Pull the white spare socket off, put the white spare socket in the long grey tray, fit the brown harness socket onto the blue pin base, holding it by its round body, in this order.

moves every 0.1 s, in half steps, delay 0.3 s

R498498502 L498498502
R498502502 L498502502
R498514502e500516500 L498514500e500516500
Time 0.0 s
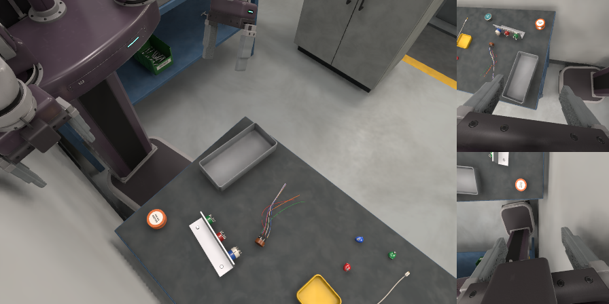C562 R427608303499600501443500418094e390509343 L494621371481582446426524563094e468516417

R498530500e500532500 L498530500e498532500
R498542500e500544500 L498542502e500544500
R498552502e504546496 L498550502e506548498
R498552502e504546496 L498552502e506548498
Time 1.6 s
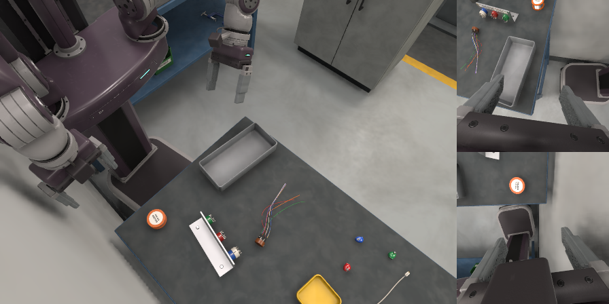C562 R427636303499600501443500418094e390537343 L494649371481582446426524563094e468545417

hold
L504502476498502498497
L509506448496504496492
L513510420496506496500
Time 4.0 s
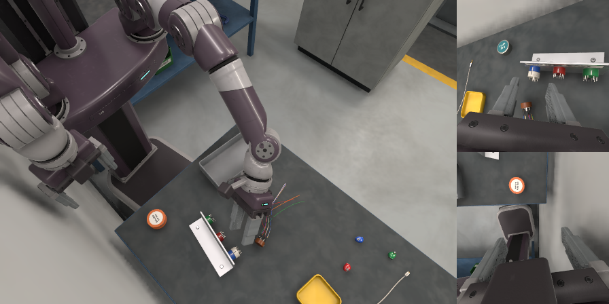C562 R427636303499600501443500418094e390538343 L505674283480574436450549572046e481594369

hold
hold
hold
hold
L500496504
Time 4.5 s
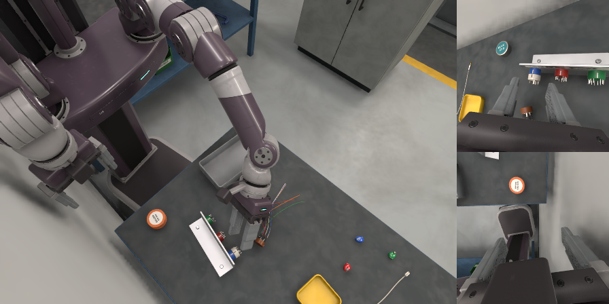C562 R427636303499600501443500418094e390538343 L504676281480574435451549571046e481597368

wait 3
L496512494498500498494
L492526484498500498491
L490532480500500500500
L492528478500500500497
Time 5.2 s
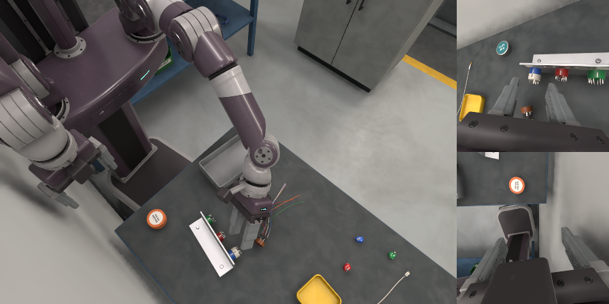C562 R427636303499600501443500418094e390538343 L504675282480574435451549571046e481597368

L494520484
L496512490
L498504496
hold
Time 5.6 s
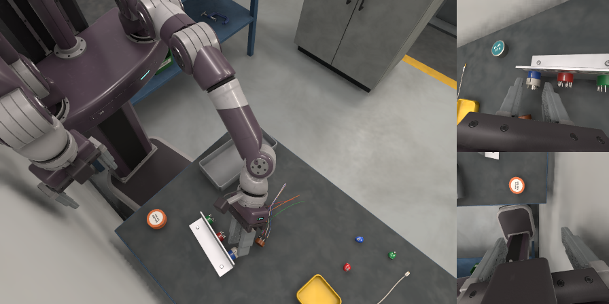C562 R427636303499600501443500418094e390538343 L503682277480574435451550572034e480605365

hold
L498498502500500500466
hold
hold
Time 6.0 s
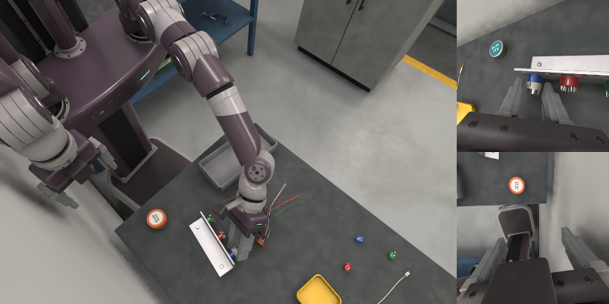C562 R427636303499600501443500418094e390538343 L503684276481573435451550571034e480609365

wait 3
L504496506
L510496508
L514496512
L520496514
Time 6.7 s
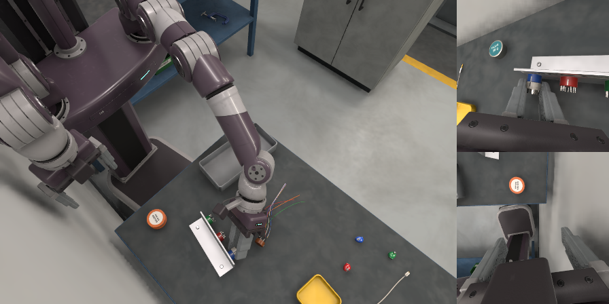C562 R427636303499600501443500418094e390538343 L502684276480574435451550571024e480609364

L524496518
L530494522
L532478525502494500500
R502498504 L520458520504494504500
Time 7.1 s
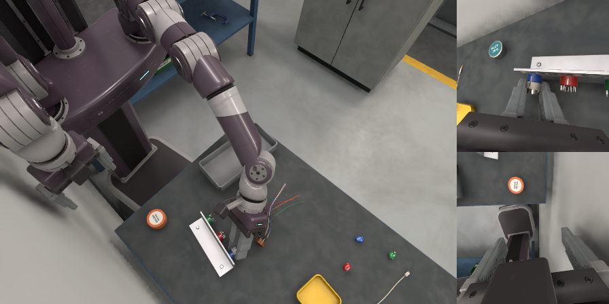C562 R426636302499600501443501418094e389538343 L502684276479573435451550572024e480609365

L508436526508492508500
L501426542510490514500
R496498502 L489444572514486518500
L478472596516484520500
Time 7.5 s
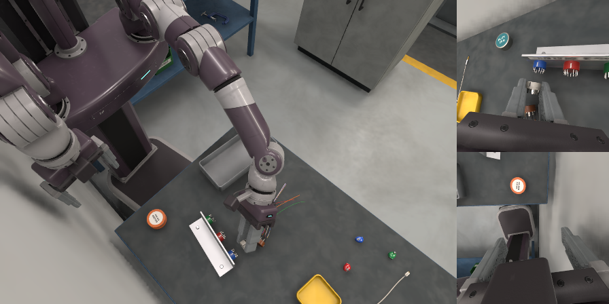C562 R428636303499600501443500418094e390538343 L508680280481574435449549571024e482605367

L470492608516484520500
R500498502 L466498607516484522500
L466504607518484522500
L464508607518484520500
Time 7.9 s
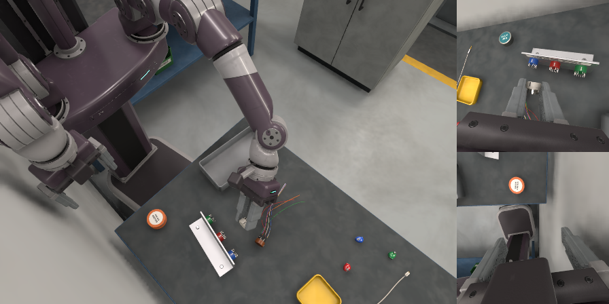C562 R427636303499600501443500418094e390538343 L507669293479576439436537568024e482586373

L464516605516484520500
L468524602516484520500
L473524584514488518500
L479518560510492512500
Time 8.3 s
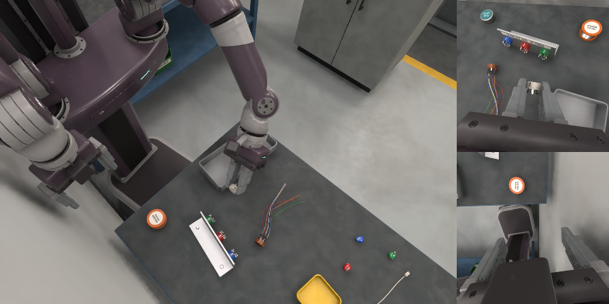C562 R427636302499600501443500418094e390538343 L500669315475579444424520562024e481573382

L487510534506496506500
hold
hold
hold
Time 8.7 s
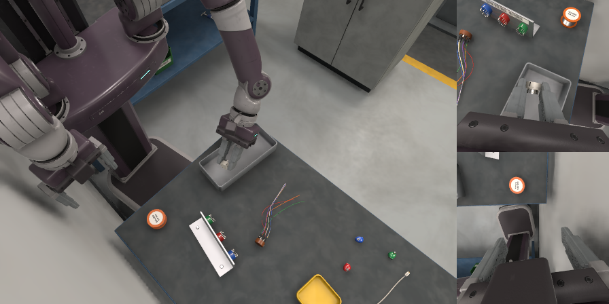C562 R427636303499600501443500418094e390538343 L495674332471581449417505555024e482569388

hold
L500522502
L500544502
L500548502
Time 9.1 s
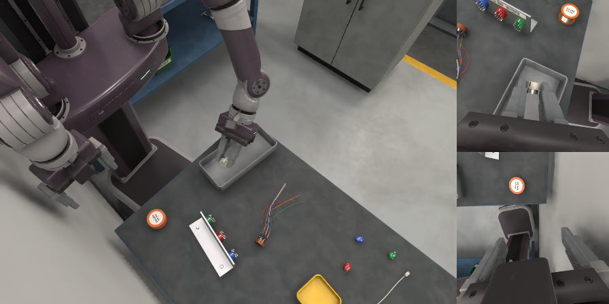C562 R427636303499600501443500418094e390538343 L494674333470581450417504555024e482569389

L500538500
L498526502
L498516502
hold
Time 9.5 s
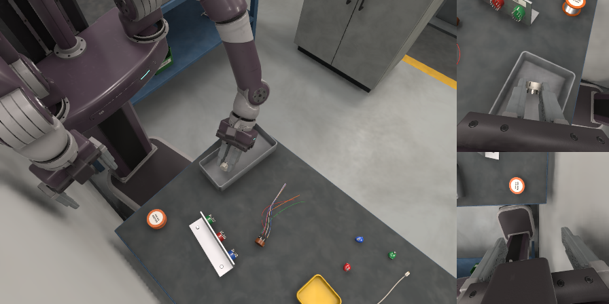C562 R427636302499600501443500418094e390538343 L494682333470581450417503555024e485575387

L500502502
hold
hold
L498496500500500500510
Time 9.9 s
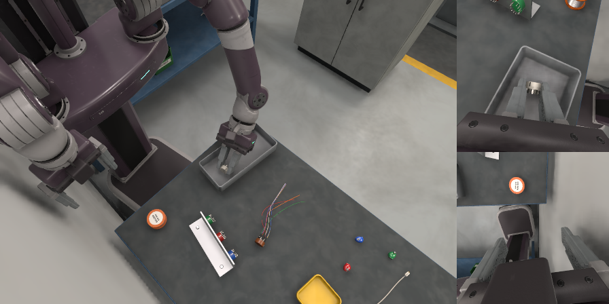C562 R427636303499600501443500418094e390538343 L494686333470581450417504555024e486578385

hold
L498498502
hold
L500494502
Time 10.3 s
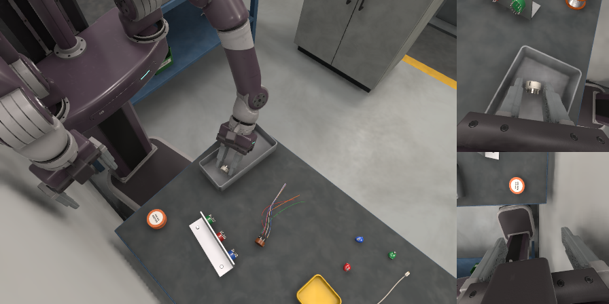C562 R427636303499600501443500418094e390538343 L494686333470581450417504555034e486578385

L500474502
L500448500
L502428492498500498500
L506424476496500494503
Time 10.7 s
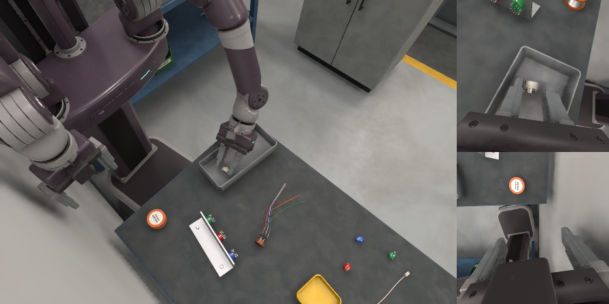C562 R427636303499600501443500418094e390538343 L494685333470581450417503555034e486578386

L521446446492502484500
L533476419488504476500
L542492403484502472500
L542496401482502472500
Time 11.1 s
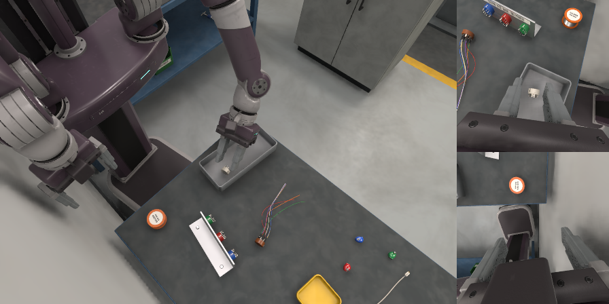C562 R427636303499600501443500418094e390538343 L496671329473581448417508555037e482569388

L540498405484502472500
L540502405484502474504
L540508405486500476500
L539514409486500476505
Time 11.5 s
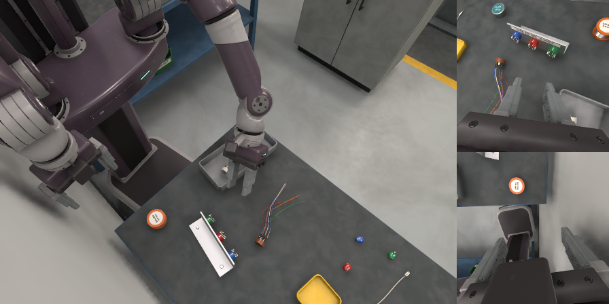C562 R427637302499600501443500418094e390538343 L504670309487579440422529555037e479573382

L531516424488500480500
L523516446490500486500
L512508472494500492500
L504502494496500496500
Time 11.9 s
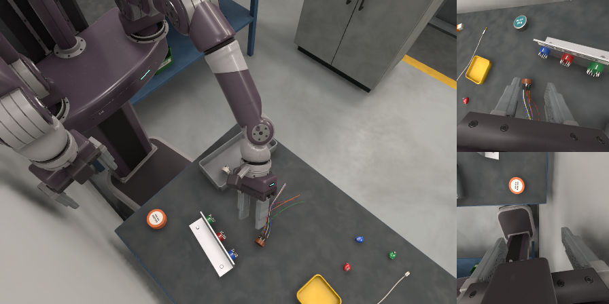C562 R427636302499600501443500418094e390538343 L512672290499575434429546553042e479584373

L500498502
hold
L502500500
L516502484500496500500
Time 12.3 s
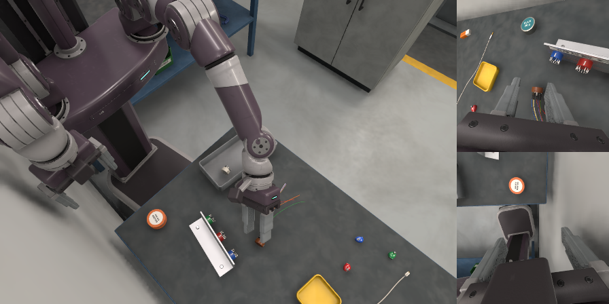C562 R427636302499600501443500418094e390538343 L515674284503573432432551552042e480591370

L529504466502494502500
L533510463502494502500
L528518470500494500500
L516518484
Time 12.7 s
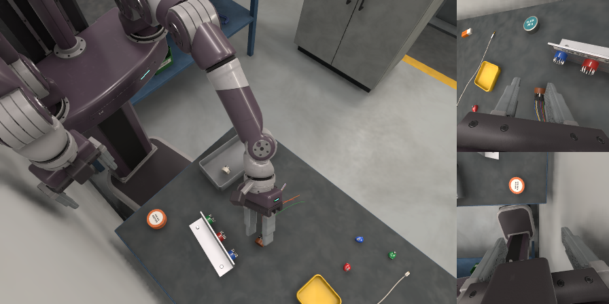C562 R427636303499600501443500418094e390538343 L517674282504573432431551551042e480593369

L504514496
L498506502500500500500
L494502504502500502500
L490502508504500506500
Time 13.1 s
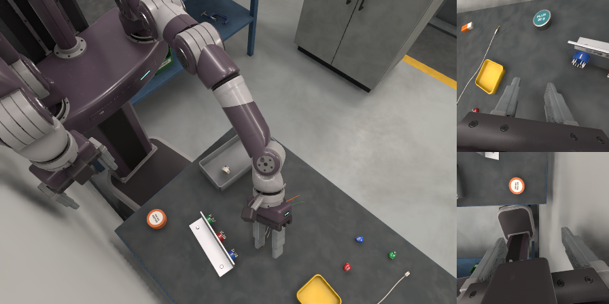C562 R427636302499600501443500418094e390538343 L522678276505574432429550549042e482605367

L486504512506500510500
L482506514508500512500
L480506516510500512500
L480508516510500512500
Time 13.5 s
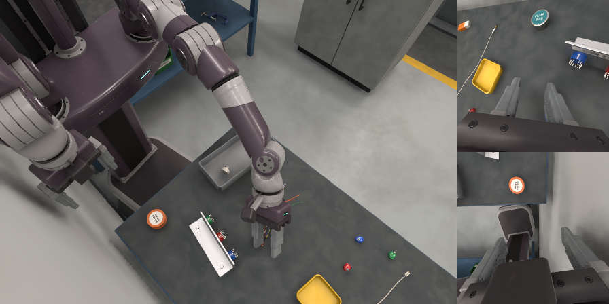C562 R427636303499600501443500418094e390538343 L520679277503575434427547550042e482605366

L482508514508500512500
L482508514508500512500
L482508514508500512500
L486502510506500508500
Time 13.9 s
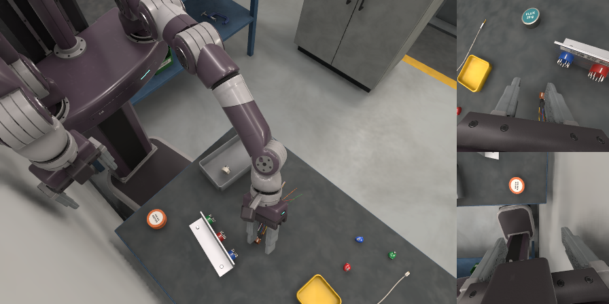C562 R427636302499600501443500418094e390538343 L517680280496579439423537552042e482605367

L492496508504500506506
L492500508504502506500
L490506512506502508500
L494512512
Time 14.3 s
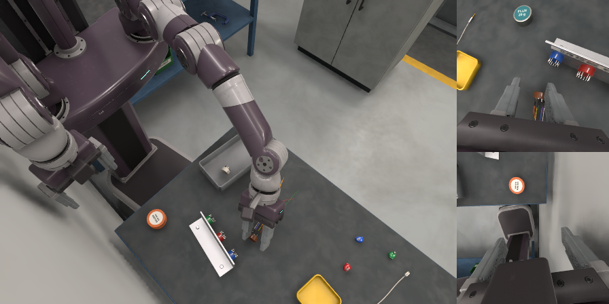C562 R427636302499600501443500418094e390538343 L514681282491581442421529554042e482605367

L502514510
L506516508
L506516506500500500486
L504512504
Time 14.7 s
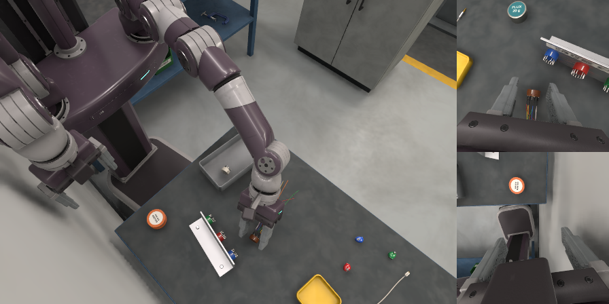C562 R427636302499600501443500418094e390538343 L513682283487582445420524555048e482607367

L502508504
hold
hold
hold
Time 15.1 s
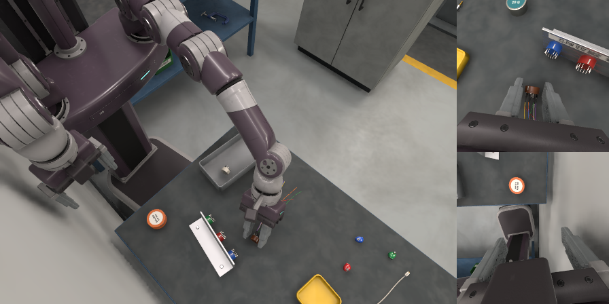C562 R427636302499600501443500418094e390538343 L514686284487582445420524555034e483610367

L498498502498500500466
hold
hold
hold
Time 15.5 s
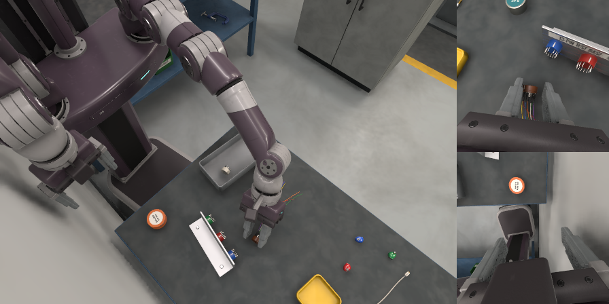C562 R427636302499600501443500418094e390538343 L514686284487582445420524555034e483611367

hold
hold
hold
hold
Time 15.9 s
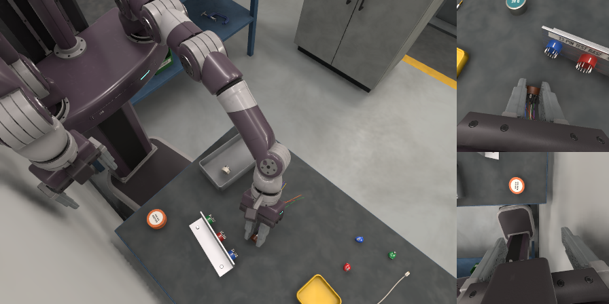C562 R427636302499600501443500418094e390538343 L514686284487582444420525555024e483610367

hold
L496490500492504492500
L492482498484508486500
L490474496478510480500
L488476496474512478500
L486482496472514476500
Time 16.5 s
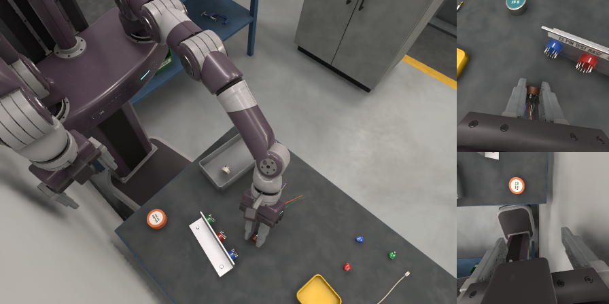C562 R427636302499600501443500418094e390538343 L514686284488581443421527556024e483609367

Re502502498 L486488496472514474500e494478502
L486492494472514474500
L486496492474514476500
L484496490472514474500
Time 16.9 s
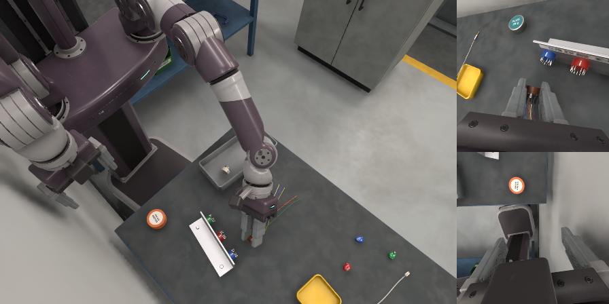C562 R427636302499600501443500418094e390538343 L511682282494571430432549555024e481599368

L484496490472514474500
L482498490472512476500
L482498490474512478500
L484500492480510482500
